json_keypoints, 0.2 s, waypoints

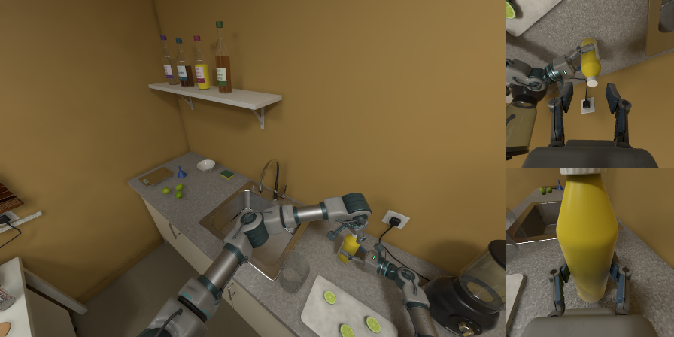R 674 -130 998, 35 90 -25, 94 -35 3, 58. L 604 -103 1182, 37 -21 -90, 61 79 6, 57. Base. Camera 74 39 1756, 72 40 -57, 48 -88 0
{"right": {"points": [632.3, -238.2, 1028.4, 637.7, -116.1, 997.1, 710.6, -143.6, 999.4]}, "left": {"points": [559.2, -77.5, 1290.8, 627.1, -73.0, 1184.8, 580.4, -133.5, 1180.0]}, "base": [0.0, 0.0, 0.000]}

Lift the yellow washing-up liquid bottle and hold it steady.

{"right": {"points": [629.6, -237.3, 1044.7, 644.7, -119.3, 1008.6, 704.4, -141.8, 1017.7]}, "left": {"points": [558.5, -77.3, 1291.2, 626.5, -72.9, 1185.3, 579.8, -133.3, 1180.4]}, "base": [0.1, 0.2, 0.000]}
